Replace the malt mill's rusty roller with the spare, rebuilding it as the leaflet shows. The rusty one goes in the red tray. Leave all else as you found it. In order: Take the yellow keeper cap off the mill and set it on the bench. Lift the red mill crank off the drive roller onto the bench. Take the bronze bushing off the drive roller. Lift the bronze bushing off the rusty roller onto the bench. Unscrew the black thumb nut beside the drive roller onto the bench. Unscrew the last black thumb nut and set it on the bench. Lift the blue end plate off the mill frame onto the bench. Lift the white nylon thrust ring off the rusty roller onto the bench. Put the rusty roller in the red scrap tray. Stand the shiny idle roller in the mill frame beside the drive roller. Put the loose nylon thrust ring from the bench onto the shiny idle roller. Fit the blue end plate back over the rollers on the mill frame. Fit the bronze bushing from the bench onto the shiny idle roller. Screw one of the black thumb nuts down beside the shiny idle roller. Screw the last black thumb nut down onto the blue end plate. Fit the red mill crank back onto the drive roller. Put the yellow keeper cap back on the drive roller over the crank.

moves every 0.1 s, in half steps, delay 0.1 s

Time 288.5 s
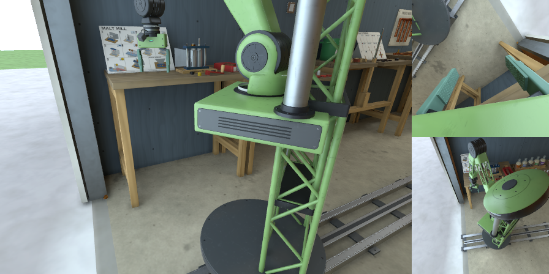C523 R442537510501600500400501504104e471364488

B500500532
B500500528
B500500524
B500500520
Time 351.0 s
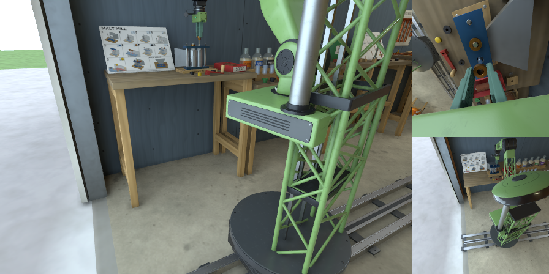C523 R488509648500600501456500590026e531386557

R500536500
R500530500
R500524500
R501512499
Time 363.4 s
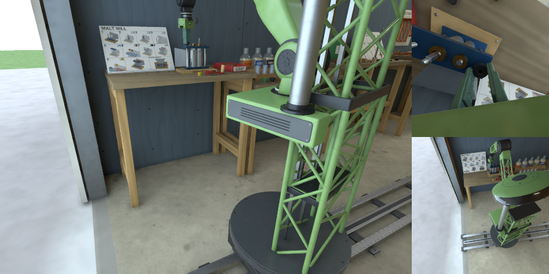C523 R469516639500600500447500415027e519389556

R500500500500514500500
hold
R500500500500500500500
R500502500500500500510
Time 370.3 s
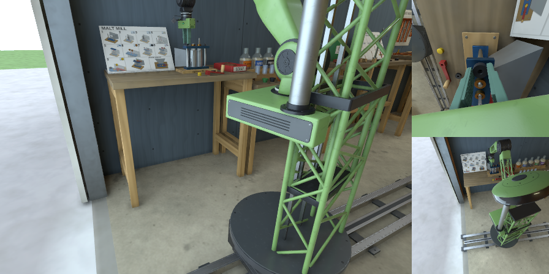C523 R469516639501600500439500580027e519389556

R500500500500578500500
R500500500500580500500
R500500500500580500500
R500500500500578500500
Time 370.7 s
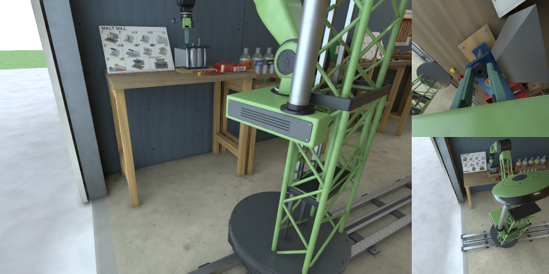C523 R469516639501600500496500600027e519389556

R500500500500578500500
R500500500500580500500
R500500500500580500500
R500500500500578500500
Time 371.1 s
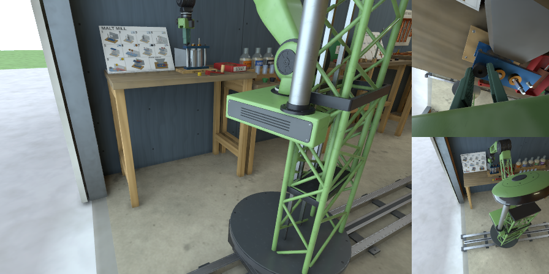C523 R469516639500600500554500584027e519389556

R500500500500578500500
R500500500500578500500
R500500500500580500500
R500500500500580500500
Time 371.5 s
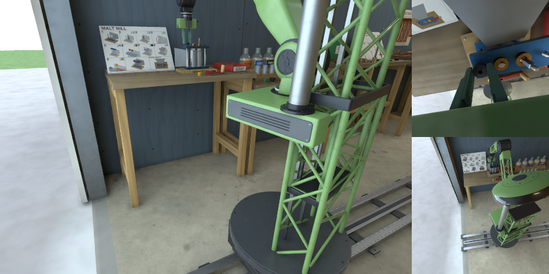C523 R469516639500600499592500539027e519389556

R500500500500578500500
R500500500500578500500
R500500500500578500500
R500500500500580500500
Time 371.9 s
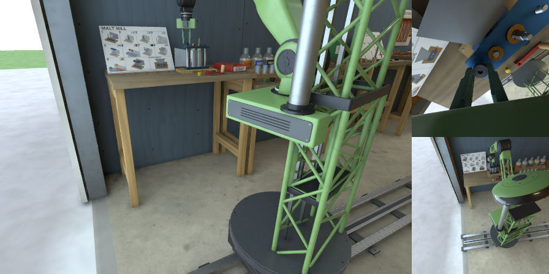C523 R469516639500600500598500479027e519389556

R500500500500580500500
R500500500500578500500
R500500500500578500500
R500500500500578500500
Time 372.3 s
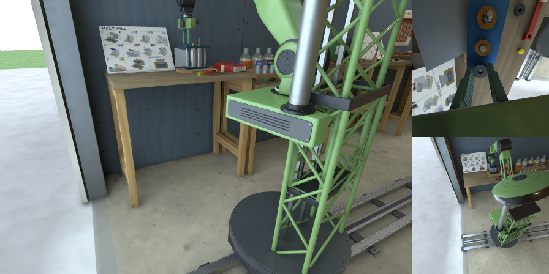C523 R469516639500600500568500427027e519389556

R500500500500580500500
R500500500500580500500
R500500500500578500500
R500500500500578500500
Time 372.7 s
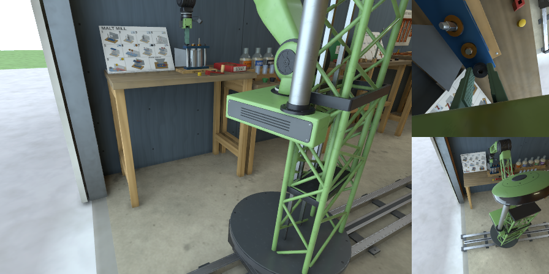C523 R469516639500600500514500401027e519389556

R500500500500578500500
R500500500500580500500
R500500500500580500500
R500500500500564500500
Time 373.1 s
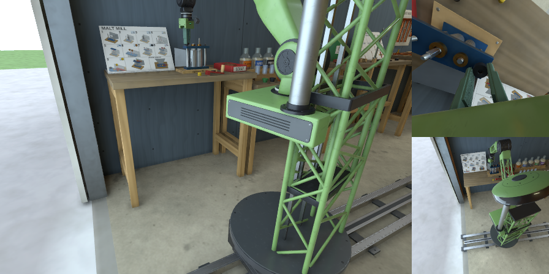C523 R469516639500600500455500411027e519389555

R500500500500532500500
hold
hold
R500500500500500500510
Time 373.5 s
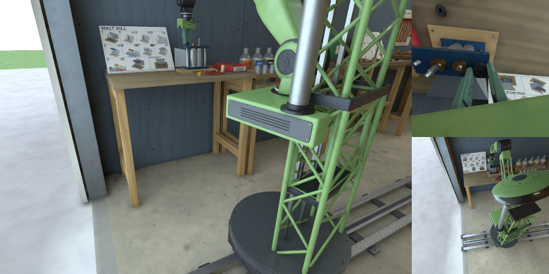C523 R469516639500600500431500428027e519389555

R500500500500500500505
hold
hold
R500500500500496500500
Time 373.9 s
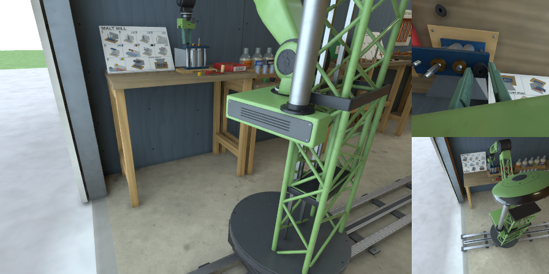C523 R469516639500600500431500428032e519389555

R500498500500468500500
R500498500500438500500
R500498500500424500500
R500500500500422500500
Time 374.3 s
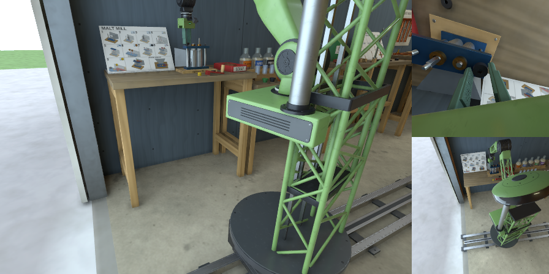C523 R469516639500600500450500413032e519389555

R500500500500422500500
R500500500500420500500
R500500500500420500500
R500500500500422500500
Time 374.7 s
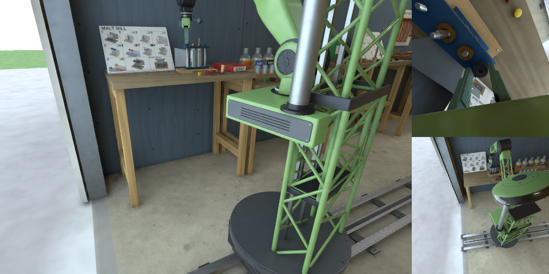C523 R469516639500600500509500400032e519389555

R500500500500422500500
R500500500500422500500
R500500500500422500500
R500500500500420500500
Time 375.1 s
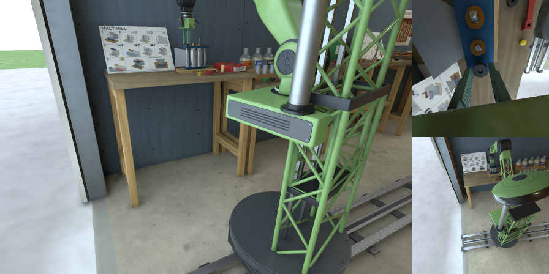C523 R469516639500600500564500423032e519389555

R500500500500420500500
R500500500500422500500
R500500500500422500500
R500500500500422500500
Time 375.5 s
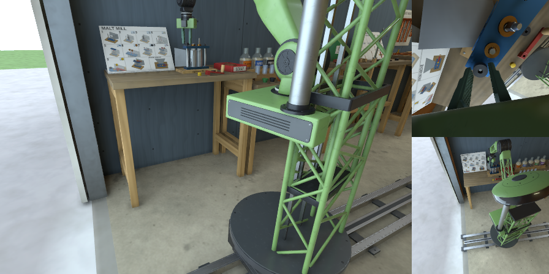C523 R469516639500600500597500474032e519389555

R500500500500422500500
R500500500500420500500
R500500500500420500500
R500500500500422500500
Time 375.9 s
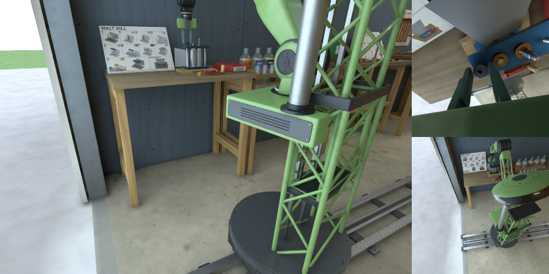C523 R469516638500600500594500534032e519389556

R500500500500422500500
R500500500500422500500
R500500500500422500500
R500500500500420500500
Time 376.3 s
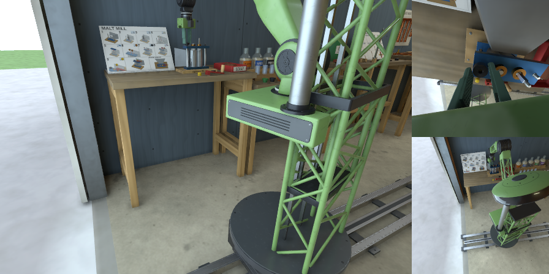C523 R469516638500600499558501581032e519389556

R500500500500420500500
R500500500500422500500
R500500500501422501500
R500500500501422501500
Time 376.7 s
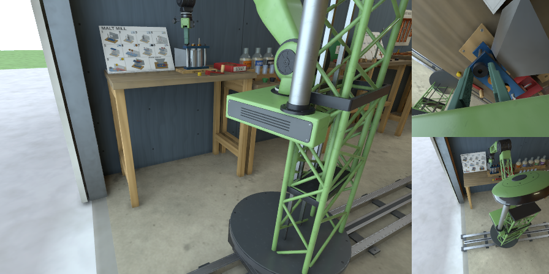C523 R469516639500600499501501600032e519389556

R500500500501422499500
R500500500501420499500
R500500500500420500500
R501500501500422500500
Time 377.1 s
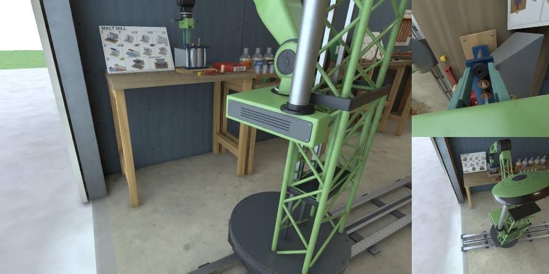C523 R469516638500600500443500582032e519389555

R500502500500422500500
R500500500500422500500
R500498500500422500500
R500500500500420500500
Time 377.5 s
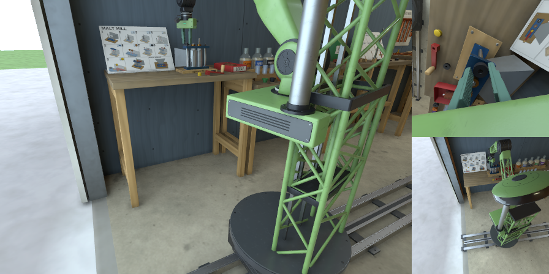C523 R469516639500600500406500535032e519389555

R500500500500420500500
R500500500500430500500
R500500500500458500500
hold
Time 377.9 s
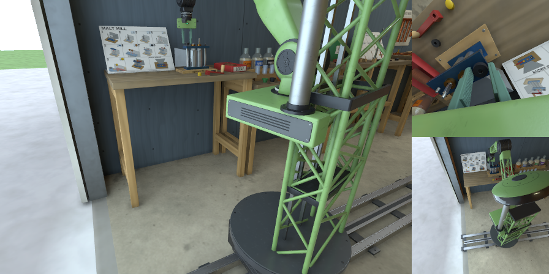C523 R469516639500600500403500478032e519389555

hold
hold
R500500500500500500468
hold
hold
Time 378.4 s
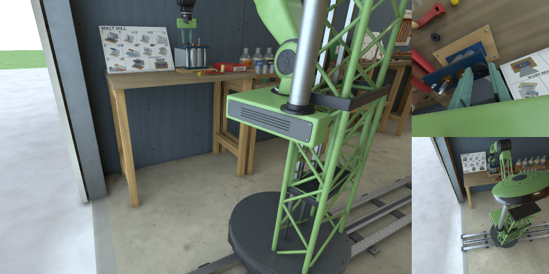C523 R469516639500600500404500472032e519389555

hold
hold
hold
R500500500500508500500
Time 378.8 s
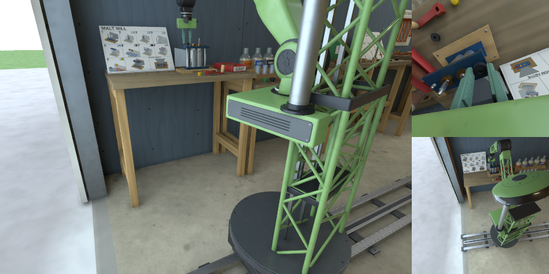C523 R469516639500600500404500472027e519389555

R500500500500538500500
R500500500500566500500
R500500500500578500500
R500500500500580500500
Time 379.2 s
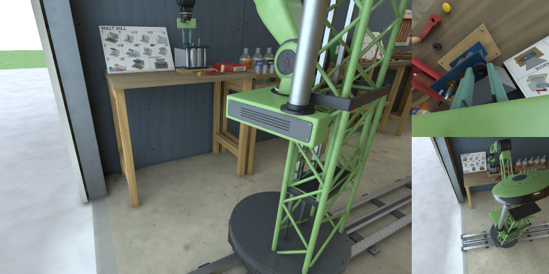C523 R469516639500600500400500498027e519389555

R500500500500578500500
R500500500500578500500
R500500500500580500500
R500500500500580500500
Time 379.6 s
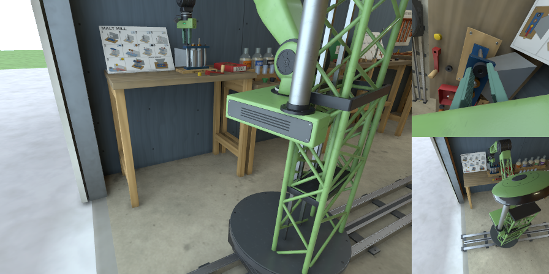C523 R469516639500600500417500556027e519389556

R500500500500578500500
R500500500500578500500
R500500500500580500500
R500500500500580500500
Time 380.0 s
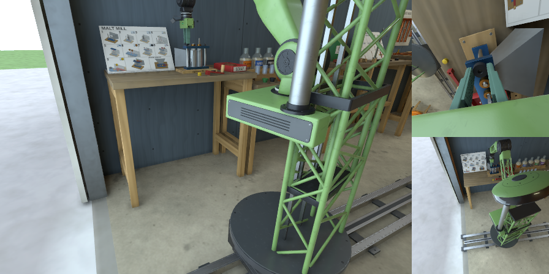C523 R469516639500600500464500593027e519389556

R500500500500578500500
R500500500500578500500
R500500500500580500500
R500500500500580500500
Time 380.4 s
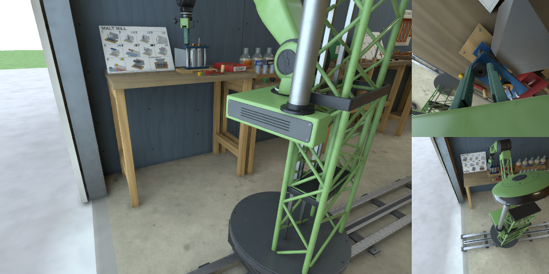C523 R469516639500600500524500597027e519389556

R500500500500578500500
R500500500500578500500
R500500500500580500500
R500500500500580500500
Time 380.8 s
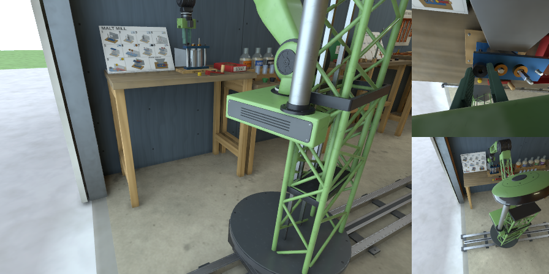C523 R469516639500600500575500566027e519389556

R500500500500578500500
R500500500500578500500
R500500500500580500500
R500500500500580500500
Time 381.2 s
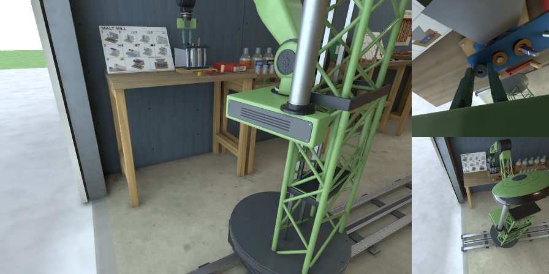C523 R469516639500600500599500511027e519389556

R500500500500578500500
R500500500500578500500
R500500500500580500500
R500500500500580500500
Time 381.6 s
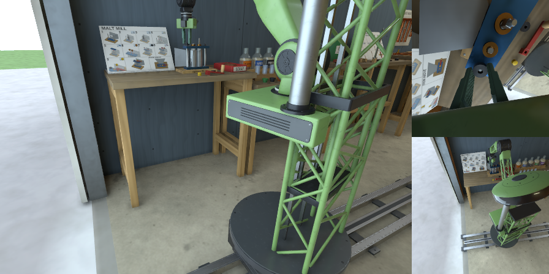C523 R469516639500600500588500452027e519389556

R500500500500578500500
R500500500500578500500
R500500500500580500500
R500500500500580500500
